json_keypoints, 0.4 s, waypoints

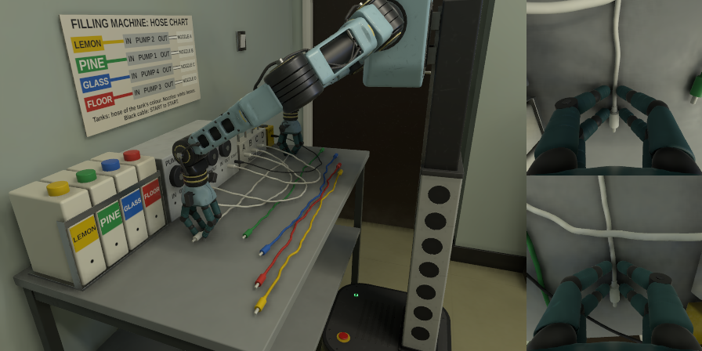R 446 -212 17, 1 5 -100, 100 -6 1, 6, tips 19 -10 131, 19 12 131, -19 14 132, -19 -14 132. L 452 452 16, 0 -5 -100, -100 -1 0, 7, tips 18 10 131, 19 -13 131, -19 -14 131, -19 15 131. Base. Camera -58 1178 501, 38 -85 -37, -92 -40 -5
{"right": {"points": [445.1, -218.9, 136.7, 433.6, -211.5, 16.8, 459.2, -213.2, 16.9], "thumb": [18.5, -10.2, 131.2], "index": [18.6, 11.6, 130.9], "middle": [-18.6, 14.2, 132.0], "ring": [-18.6, -14.0, 131.7]}, "left": {"points": [451.8, 458.2, 136.2, 438.0, 451.8, 16.4, 465.1, 452.1, 16.3], "thumb": [18.3, 10.3, 131.1], "index": [18.6, -13.0, 130.8], "middle": [-18.6, -14.0, 131.3], "ring": [-18.6, 14.6, 131.5]}, "base": [0.0, 0.0, 0.000]}

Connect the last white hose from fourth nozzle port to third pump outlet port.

{"right": {"points": [445.4, -219.7, 134.6, 436.3, -212.2, 14.7, 456.3, -213.5, 14.8], "thumb": [18.5, -2.4, 131.4], "index": [18.6, 5.2, 131.1], "middle": [-18.6, 13.6, 131.5], "ring": [-18.6, -13.4, 131.2]}, "left": {"points": [452.2, 458.9, 134.0, 442.1, 451.9, 14.2, 462.1, 452.1, 14.2], "thumb": [18.3, 2.4, 131.3], "index": [18.6, -7.1, 131.3], "middle": [-18.6, -14.0, 130.3], "ring": [-18.6, 14.1, 131.0]}}
